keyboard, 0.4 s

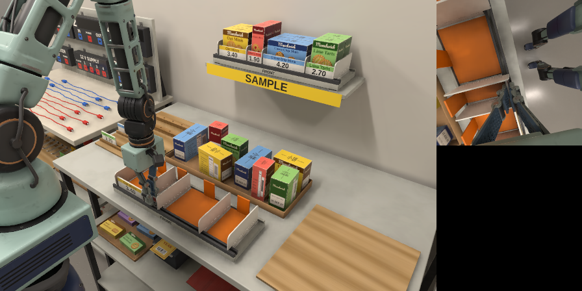R -194 606 710, 1 100 0, -60 0 -80, 3. Base. Camera 665, 0 52 85, 100 1 0

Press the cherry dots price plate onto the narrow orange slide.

> z15
